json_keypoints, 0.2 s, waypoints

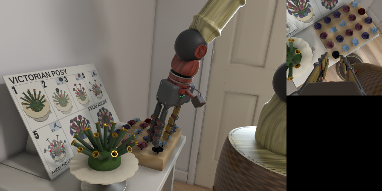R 382 5 109, 20 -18 -96, -68 -73 -1, 42. Base. Camera 368 641 390, 11 -96 -25, -99 -14 7
{"arm": {"points": [358.4, 26.5, 224.7, 403.2, 27.7, 109.2, 361.1, -17.2, 108.8]}, "base": [0.0, 0.0, 0.000]}

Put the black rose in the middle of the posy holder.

{"arm": {"points": [356.0, 15.8, 223.4, 400.8, 16.9, 107.9, 358.7, -27.9, 107.5]}, "base": [0.0, 0.2, 0.000]}
